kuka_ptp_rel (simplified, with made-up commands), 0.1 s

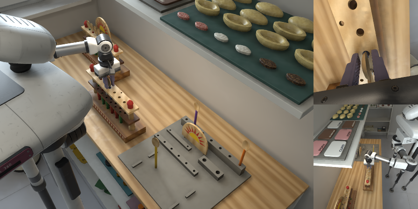R joints -90 103 82 121 75 90 -109, 599 190 205, 0 0 -100, -98 22 0, 22. Torso joints 676. Base. Camera -81 -675 1101, 55 47 -69, 65 -76 0

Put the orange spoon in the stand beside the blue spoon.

PTP_REL {A1 -0.03, A2 0.96, A3 -1.47, A4 -0.71, A5 -1.55, A6 0.93, A7 0.32}
